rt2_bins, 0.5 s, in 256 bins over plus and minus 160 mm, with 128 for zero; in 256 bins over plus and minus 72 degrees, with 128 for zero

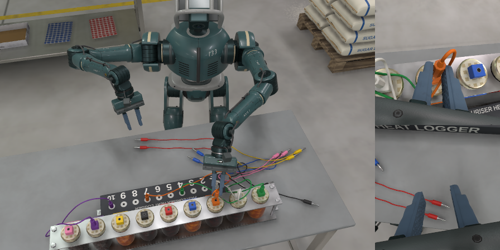R 445 -258 1045, 35 19 -92, 48 -88 1, 36. L 735 50 1031, 71 -10 -70, -13 -99 0, 14. Base. Camera 1309 -47 2050, -65 0 -76, 0 100 -1

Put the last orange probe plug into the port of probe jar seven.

0 128 128 128 128 128 128 172 126 127 137 128 128 128 255 128 128 128
